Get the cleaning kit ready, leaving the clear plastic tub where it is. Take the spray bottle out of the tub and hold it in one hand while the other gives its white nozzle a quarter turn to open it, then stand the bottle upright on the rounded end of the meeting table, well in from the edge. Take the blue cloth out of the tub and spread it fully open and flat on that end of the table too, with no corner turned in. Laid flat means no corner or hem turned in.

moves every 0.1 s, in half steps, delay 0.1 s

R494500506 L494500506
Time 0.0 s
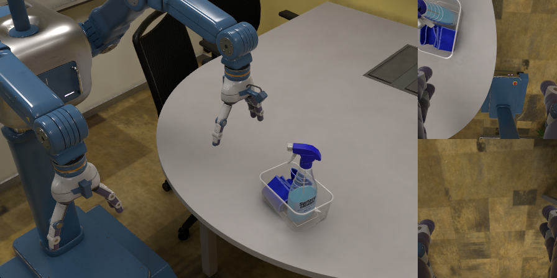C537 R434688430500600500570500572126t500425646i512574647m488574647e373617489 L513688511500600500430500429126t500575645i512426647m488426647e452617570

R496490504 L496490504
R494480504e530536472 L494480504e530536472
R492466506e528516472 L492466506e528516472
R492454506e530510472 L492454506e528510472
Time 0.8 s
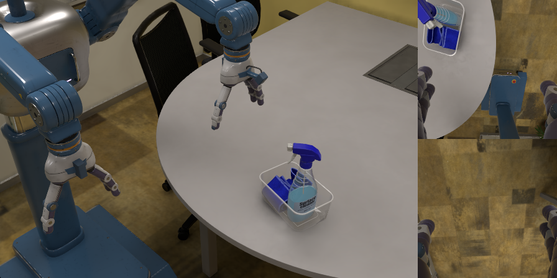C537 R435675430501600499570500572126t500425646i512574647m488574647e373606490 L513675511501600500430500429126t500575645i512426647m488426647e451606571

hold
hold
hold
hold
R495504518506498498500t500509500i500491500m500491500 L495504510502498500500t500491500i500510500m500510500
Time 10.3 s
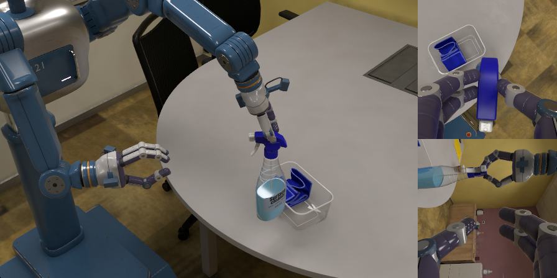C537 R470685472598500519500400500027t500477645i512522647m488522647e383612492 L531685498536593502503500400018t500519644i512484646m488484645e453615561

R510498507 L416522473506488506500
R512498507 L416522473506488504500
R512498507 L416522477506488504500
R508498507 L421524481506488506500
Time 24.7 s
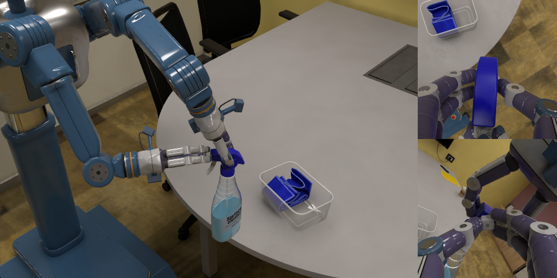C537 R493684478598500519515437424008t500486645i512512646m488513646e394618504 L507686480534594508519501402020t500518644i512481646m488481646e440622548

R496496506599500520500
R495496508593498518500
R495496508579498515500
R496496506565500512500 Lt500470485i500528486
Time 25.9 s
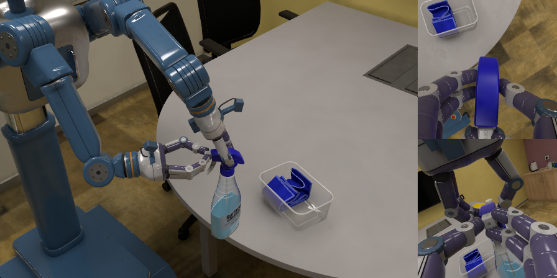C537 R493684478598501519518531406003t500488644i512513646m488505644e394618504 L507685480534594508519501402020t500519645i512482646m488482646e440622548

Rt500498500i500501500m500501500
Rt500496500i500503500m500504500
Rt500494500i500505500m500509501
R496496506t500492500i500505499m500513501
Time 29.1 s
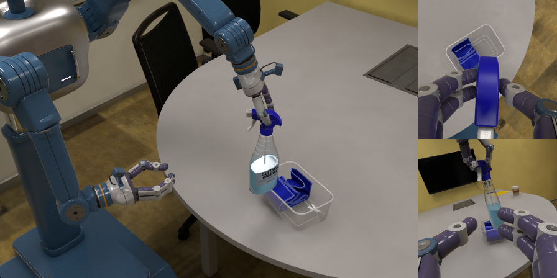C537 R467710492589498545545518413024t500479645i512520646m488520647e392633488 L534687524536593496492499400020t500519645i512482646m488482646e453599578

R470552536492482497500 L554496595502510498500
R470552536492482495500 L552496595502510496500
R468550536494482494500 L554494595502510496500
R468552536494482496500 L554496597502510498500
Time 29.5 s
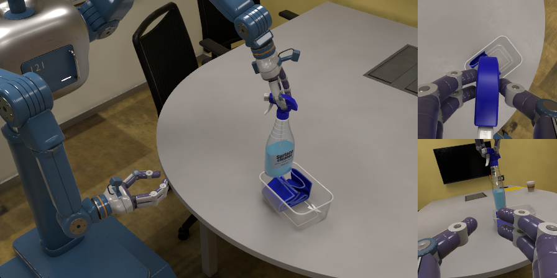C537 R461722499582497557556512418024t500479645i512520646m488520647e393644485 L546688543536593493482499402020t500519645i512482646m488482646e462599595

R470554536494484496500 L554496597502510498500
R470552536492484497500 L552496597502510498500
R470552536492482497500 L552494597502510498500
R470550534494482496500 L550496597502510498500
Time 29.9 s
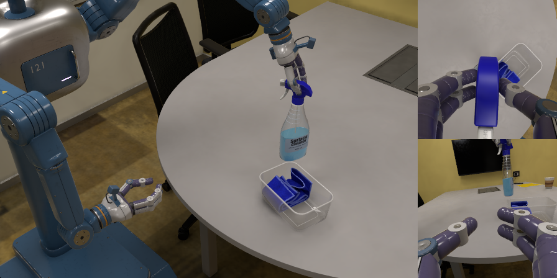C537 R455735507574498567567506426024t500479645i512520646m488520647e393655484 L559689562536593489473499404020t500519645i512482646m488482646e470605612

R472548534494484496500 L546506593502510498500
R474544532494486496500 L542518588502510498500
R480534525494490496500 L535538574502508498500
R485520517496494498500 L522556555500506498500
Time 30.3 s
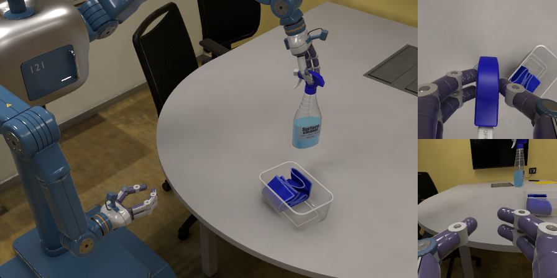C537 R450746514566499575575501434024t500479645i512520646m488520647e393665484 L571693579535592486464499407020t500519645i512482646m488482646e475613624

R491508509 L508568538500506500500
R494500504500498500500 L500570526502504500500
L495562518502502498500
R496496502 L493548514
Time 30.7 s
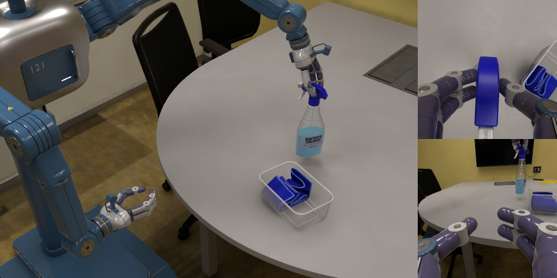C537 R449748515564500576576500436024t500479645i512520646m488520647e392668484 L575709585534593484460499408020t500519645i512482646m488482646e480622624

L491532511
L489518509500500500500
L487504509
hold
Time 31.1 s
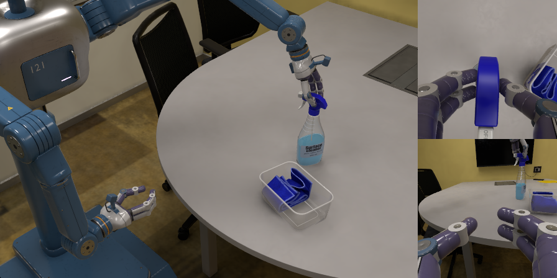C537 R449748515564500577577500436024t500479645i512520646m488520647e392668484 L575717585535592484459499409020t500519645i512482646m488482646e482627623

hold
L491498511
hold
hold
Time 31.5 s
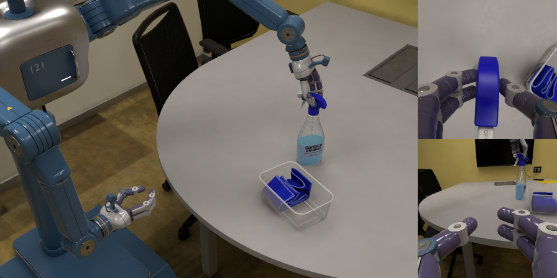C537 R448748515564500576576500436024t500479645i512520646m488520647e392668484 L575717585535592484459499409020t500519645i512482646m488482646e482627623

hold
hold
R498498500
hold
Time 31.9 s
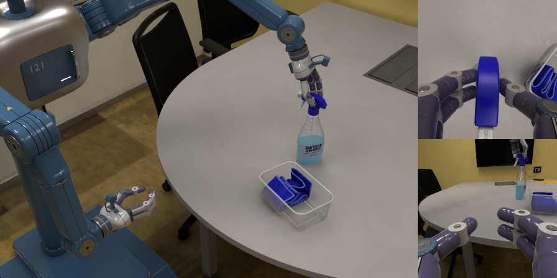C537 R448748515564500577577500436024t500479645i512520646m488520647e392668484 L575717585535592484459499409020t500519645i512482646m488482646e482627623

hold
hold
L491500511t500483493i500514495m500514495
Lt500501500i500501500m500501500
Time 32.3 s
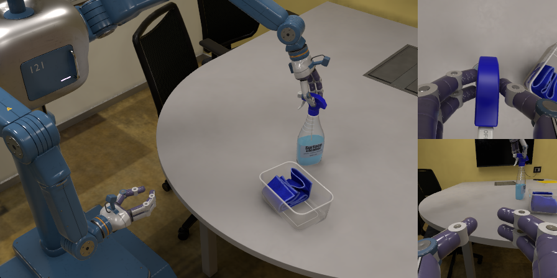C537 R448748514564500577577500436024t500479645i512520646m488520647e392668484 L575717585535592484459499409020t500519645i512482646m488482646e482627623

Lt500502500i500498500m500498500
Lt500503500i500496500m500496500
Lt500508500i500491500m500491500
Lt500509499i500490500m500491500
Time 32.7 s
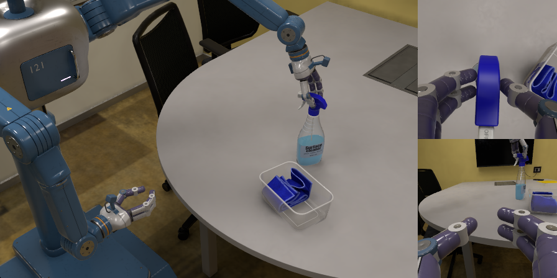C537 R448748514564500576576500436024t500479645i512520646m488520647e392668484 L575717585535592484459499409027t500523646i512479646m488479646e482627623

Lt500506500i500494501m500495501
Lt500501500i500498501m500498500
L487484511
L481470513
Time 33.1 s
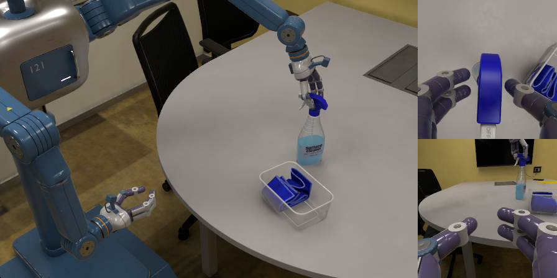C537 R448748514564500576576500436024t500479645i512520646m488520647e392668484 L575717585535592484459499409041t500530645i512471647m488472647e482627623

L473452516
R496496504 L465428520502500500500
L463428514506508498500
L468456498510520495500
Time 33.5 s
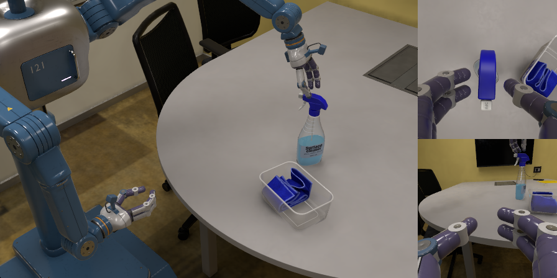C537 R449748515564500577577500436024t500479645i512520646m488520647e392668484 L571706586535592483457500410040t500529645i512472647m488472646e478621630

L475482484514530495500
L482496477516532495500
L484502477516530493500
L482500477514530493500
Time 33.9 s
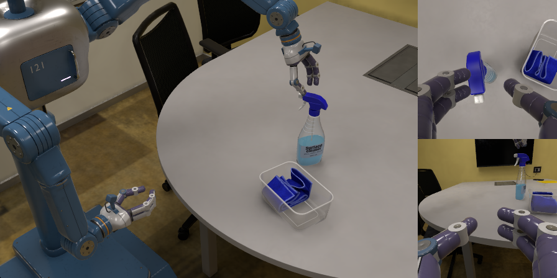C537 R449748514564500576576500436024t500479645i512520646m488520647e392668484 L568702581536592485439511422040t500529645i512472647m488472646e476617629

L481500479514532493500
L483500479514532493500
L484500477514532493500
L484502477514532493500
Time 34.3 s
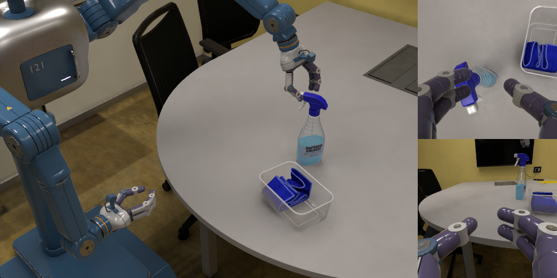C537 R448747515564500576576500436024t500479645i512520646m488520647e392668484 L566703574537592485423522441040t500529645i512472647m488472646e476615624

L484502477514530493500
L483500479514530493500
L482498477514532493500
L484500477514532493500
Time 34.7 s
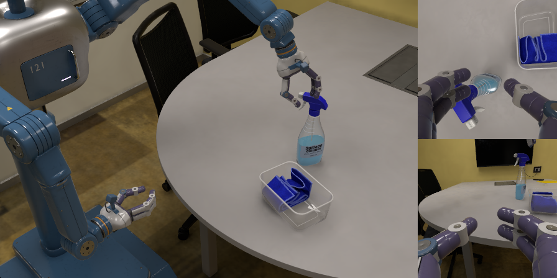C537 R449748515564500576576500436024t500479645i512520646m488520647e392668484 L564704567539591486412532464040t500529645i512472647m488472646e476614618

L485502479514530493500
L485500479512530493500
L487500479512532493500
L487500479514532493500
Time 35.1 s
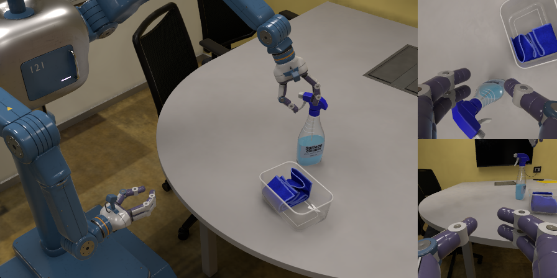C537 R449748514564500576576500436024t500479645i512520646m488520647e392668484 L563704561540590485408538486040t500529645i512472647m488472646e475612613

L484502477514530493500
L484504477514530493500
L485508479513532491500
L487516481513532491500
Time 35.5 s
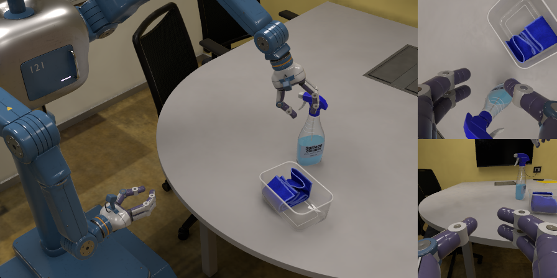C537 R448748514564500576576500436024t500479645i512520646m488520647e392668484 L561705553541590484411543517040t500529645i512472647m488472646e475612606

L487526481514530493500
L487536483514530493500
L485548485514532493500
L485562485514532493500
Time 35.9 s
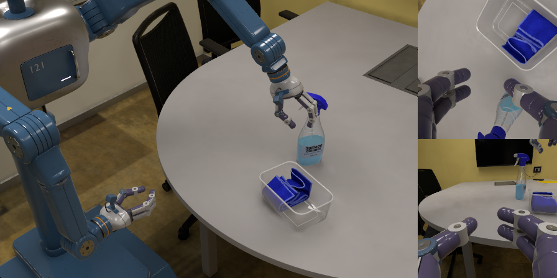C537 R448748515564500576576500436024t500479645i512520646m488520647e392668484 L559713547542589483421545542040t500529645i512472647m488472646e475614600

L487574487513532491500
L487582489513532491500
L485584491512530493500
L484582493512528493500
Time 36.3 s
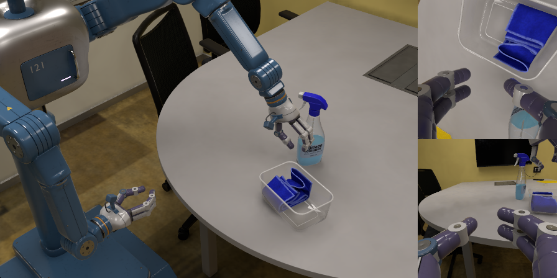C537 R449748515564500576576500436024t500479645i512520646m488520647e392668484 L557730542542589482437543564040t500529645i512472647m488472646e478623592

L486570495512524493500
L486548497508518494500
L488524503504510496500
hold
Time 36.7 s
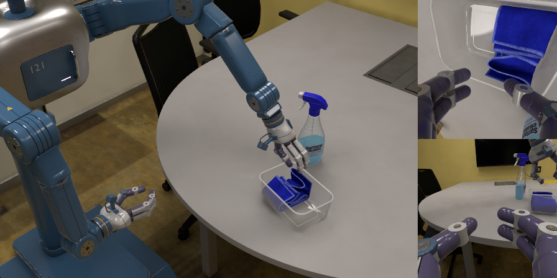C537 R449748514564500576576500436024t500479645i512520646m488520647e392668484 L556744539542589480450540577040t500529645i512472647m488472646e480633585

L493496508
hold
hold
hold
L498510504t500495500i500505500m500504500
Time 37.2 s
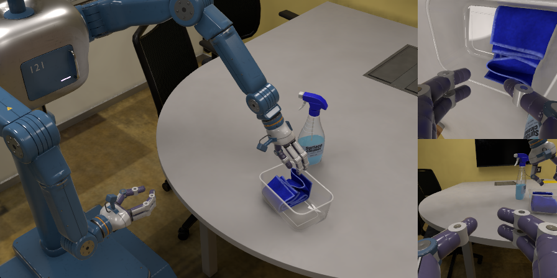C537 R449748515564500577577500436024t500479645i512520646m488520647e392668484 L556745539542589480451540577040t500529645i512472647m488472646e480634585

L506526502
L512540497m500504500
L516546495t500494498i500505498m500505499
L514542497t500499500i500501500m500502500
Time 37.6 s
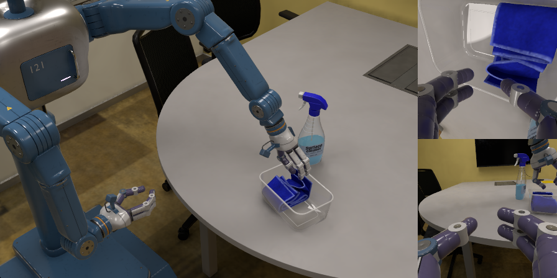C537 R448748515564500576576500436024t500479645i512520646m488520647e392668484 L559751538542589480451540577032t500525645i512476647m488475646e480642582

L510536499t500501500
L502534504t500502501
L496534506502498500500
L497532508502498502500
